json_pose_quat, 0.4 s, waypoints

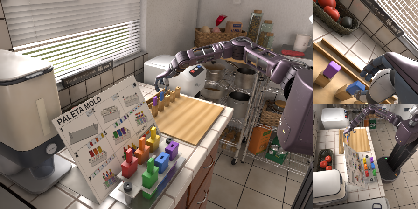R 607 -334 127, 0 1 -100, 96 -29 0, 26, tips 12 20 105, 20 59 105, 5 59 105, -8 34 55, -18 33 50. Base. Camera 353 724 643, 22 -85 -48, -96 -27 3
{"arm": {"position": [0.607, -0.334, 0.127], "rotation": [0.004, -0.803, -0.597, -0.003], "gripper": 0.026, "thumb": [0.012, 0.020, 0.105], "index": [0.020, 0.059, 0.105], "middle": [0.005, 0.059, 0.105], "ring": [-0.008, 0.034, 0.055], "little": [-0.018, 0.033, 0.050]}, "base": [0.000, 0.000, 0.000]}

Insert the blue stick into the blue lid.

{"arm": {"position": [0.607, -0.336, 0.106], "rotation": [0.001, -0.803, -0.596, -0.003]}}
